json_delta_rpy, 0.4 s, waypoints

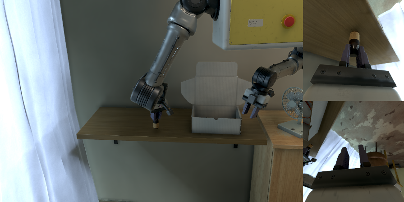R 95 -27 178, 7 29 -96, -71 -65 -25, 28. L 331 381 86, 28 13 -95, -43 90 0, 20. Base. Camera -1088 414 683, 94 -1 -34, -2 -100 -4

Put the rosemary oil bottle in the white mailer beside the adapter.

{"right": {"position": {"x": -0.4, "y": 0.3, "z": -0.2}, "rotation": {"roll": -0.1, "pitch": 0.0, "yaw": -0.2}}, "left": {"position": {"x": 3.5, "y": -46.2, "z": 59.6}, "rotation": {"roll": 0.8, "pitch": 2.5, "yaw": -14.4}, "grip": 0.00}, "base": {"forward": 0.0, "left": 0.2, "turn_left": 0.0}}
